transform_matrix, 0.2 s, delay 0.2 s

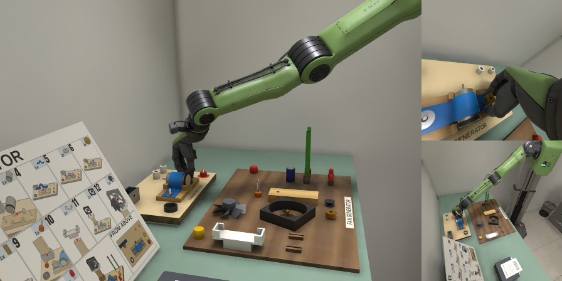R 382 -688 58, -6 2 -100, -33 -94 0, 32, tips 15 23 124, 24 70 125, 6 70 125, -10 40 65. Base. Camera 1095 57 428, -71 -65 -27, -67 75 -3
matrix: 0.942 -0.330 -0.057 0.382 -0.329 -0.944 0.018 -0.688 -0.060 0.002 -0.998 0.058; gripper: 0.032; thumb: 0.015 0.023 0.124; index: 0.024 0.070 0.125; middle: 0.006 0.070 0.125; ring: -0.010 0.040 0.065
base: 0.000 0.000 0.000

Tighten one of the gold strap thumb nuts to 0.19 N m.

matrix: 0.929 0.217 -0.299 0.383 0.204 -0.976 -0.074 -0.688 -0.307 0.008 -0.952 0.058; index: 0.024 0.071 0.125; ring: -0.010 0.041 0.065
